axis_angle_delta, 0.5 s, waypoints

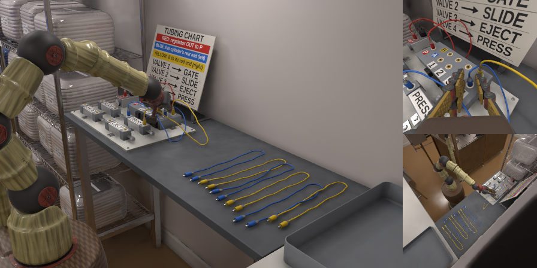R 623 312 88, 57 62 -55, 74 -68 0, 24. Camera -170 -1027 635, 54 75 -39, 81 -59 0

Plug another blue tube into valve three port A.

position: -3.7 -5.7 14.0; rotation: -0.69 0.69 -0.21 5.7
